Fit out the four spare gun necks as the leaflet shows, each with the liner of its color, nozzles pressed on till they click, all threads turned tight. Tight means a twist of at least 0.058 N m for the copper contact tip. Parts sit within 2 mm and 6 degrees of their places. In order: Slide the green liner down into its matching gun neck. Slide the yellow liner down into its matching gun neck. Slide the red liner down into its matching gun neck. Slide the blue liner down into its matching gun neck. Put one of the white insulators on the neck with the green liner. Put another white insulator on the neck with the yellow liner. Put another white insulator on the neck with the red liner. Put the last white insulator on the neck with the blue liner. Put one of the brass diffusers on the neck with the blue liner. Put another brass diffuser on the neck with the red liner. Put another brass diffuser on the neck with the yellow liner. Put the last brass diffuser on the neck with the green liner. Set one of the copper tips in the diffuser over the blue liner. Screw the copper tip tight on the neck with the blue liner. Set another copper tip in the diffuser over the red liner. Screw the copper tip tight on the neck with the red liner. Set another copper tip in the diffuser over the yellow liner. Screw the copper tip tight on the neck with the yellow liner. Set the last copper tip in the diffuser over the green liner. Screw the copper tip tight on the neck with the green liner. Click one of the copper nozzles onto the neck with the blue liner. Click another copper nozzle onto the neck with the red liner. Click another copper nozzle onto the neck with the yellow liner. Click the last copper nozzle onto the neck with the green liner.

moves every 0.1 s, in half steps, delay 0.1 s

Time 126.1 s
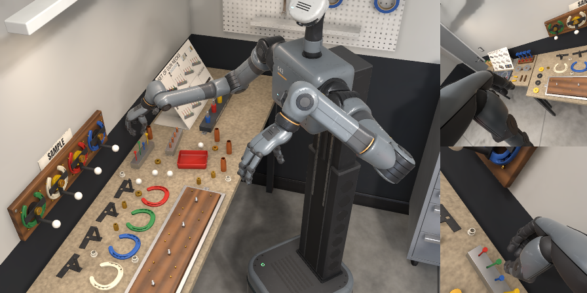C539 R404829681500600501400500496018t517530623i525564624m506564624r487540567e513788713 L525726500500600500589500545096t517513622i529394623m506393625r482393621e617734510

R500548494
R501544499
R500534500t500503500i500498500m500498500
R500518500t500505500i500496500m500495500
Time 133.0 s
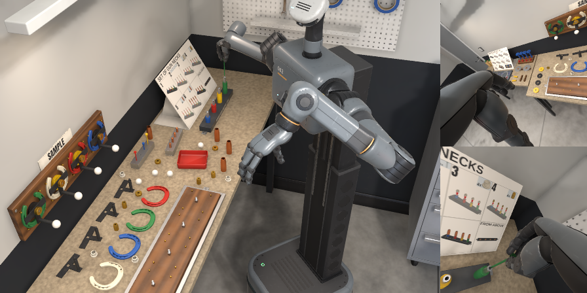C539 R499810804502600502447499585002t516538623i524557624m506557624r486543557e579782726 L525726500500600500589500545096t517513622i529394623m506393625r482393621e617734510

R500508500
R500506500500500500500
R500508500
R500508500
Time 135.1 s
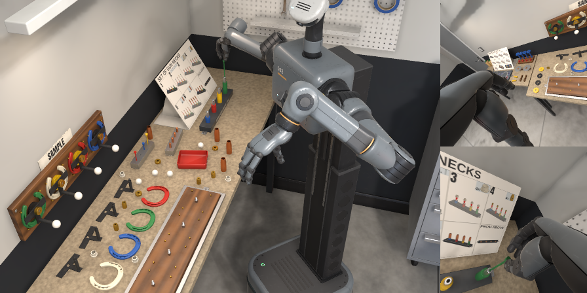C539 R499808804499600499447500585010t517534623i525562624m506559624r487540566e579781727 L525726500500600500589500545096t517513622i529394623m506393625r482393621e617734510

Rt500503500i500497500m500495500
R500502500t500503500m500495500
R500504500t500504500i500497500m500495500
R500506500i500497500
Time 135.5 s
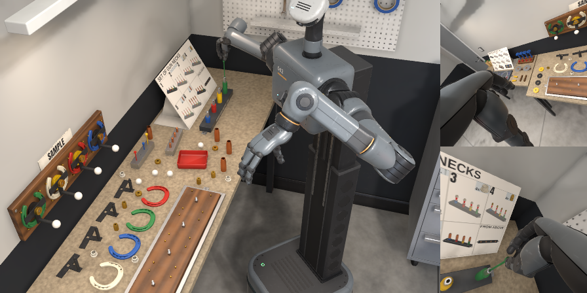C539 R499808804499600499447500585002t517538623i525559624m506554625r487540566e579781727 L525726500500600500589500545096t517513622i529394623m506393625r482393621e617734510

R500508500t500504500i500497500
R501512499i500497500
R503514497i500497500
R503518494i500496501
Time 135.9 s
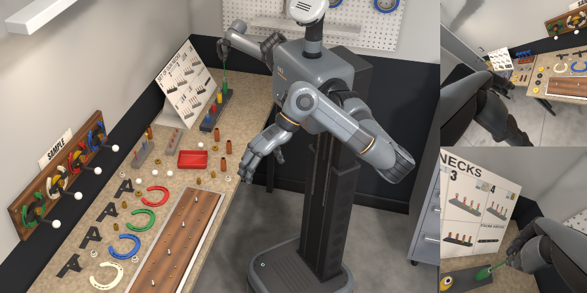C539 R499809804499600500447500585000t517541624i524555624m506550624r487540566e579782726 L525726500500600500589500545096t517513622i529394623m506393625r482393621e617734510

R503522494t501508497i500498499m500499500
R503528497499500499500t503526489i499489495m500491496r500500498
R500532500t506540477i499482490m500485491r500500497
R499536501t507542474i498479489m500484489r500500497
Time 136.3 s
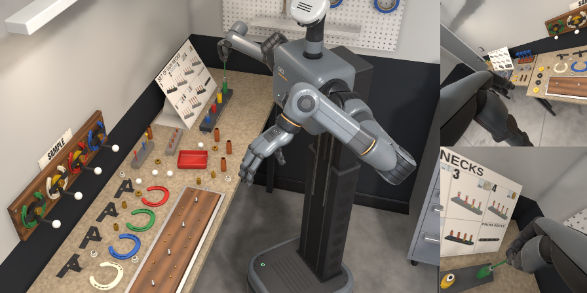C539 R500810803499600501447499585000t517545623i524554624m506547622r487540565e580782725 L525726499500600501589500545096t517513622i529394623m506393625r482393621e617734510

R500540503t507538475r500500497
R502538504t507536476m500485490r500500497
Rt507534477i498478489m500486491r500500497
Rr500500497
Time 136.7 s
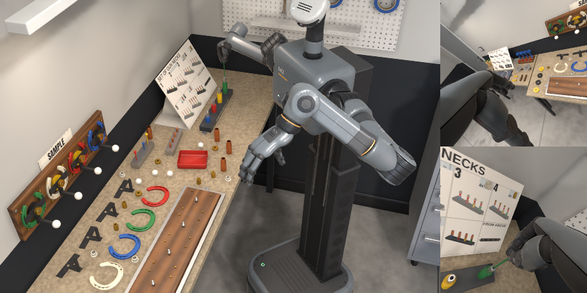C539 R499811802498600501447498585000t517549621i524555625m506546621r487540561e579783724 L525726499500600501589500545096t517513622i529394623m506393625r482393621e617734510

Rt507535477
R502530504t507535476i498477488m500485490r500501498
R502536507t506534478i498478489m500486491
R501542511t507535476i498477488m500485490r500501498
R502548510r500501499
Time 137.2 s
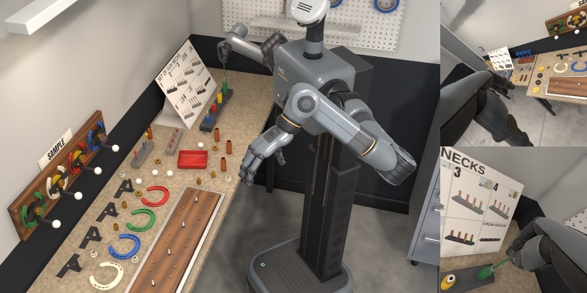C539 R499812803498600501447498585000t517549621i524555625m506546621r487541558e579783724 L525726499500600501589500545096t517513622i529394623m506393625r482393621e617734510

R502554507r500501499
R502558504r500501499
R503560503
R503564503
